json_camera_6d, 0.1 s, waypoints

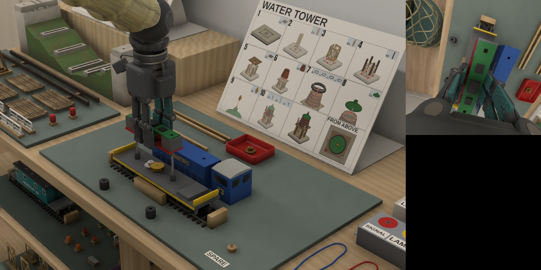R -96 -5 1317, 0 89 46, 75 -31 58, 33. Camera 734, -1 -89 -46
{"arm": {"position": [-0.096, -0.005, 1.317], "rotation": [-0.658, -0.347, 0.668, 0.753, -0.305, 0.583], "gripper": 0.033}}

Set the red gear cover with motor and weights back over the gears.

{"arm": {"position": [-0.096, 0.001, 1.320], "rotation": [-0.666, -0.343, 0.663, 0.746, -0.308, 0.590], "gripper": 0.001}}
